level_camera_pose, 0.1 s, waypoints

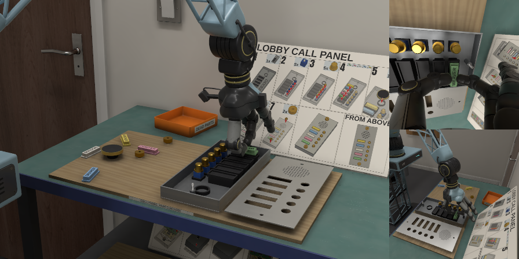R 128 501 1214, 15 98 14, 44 -20 88, 8, tips 0 -17 158, 30 105 171, 0 14 160, -30 106 171. Camera 557, 0 35 94, 100 -1 0
R532625554515598514544480588008t500500500i500500500m500500500r500500500

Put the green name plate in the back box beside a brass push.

R532626554515598515544480588000t500502499i500500499m500497498
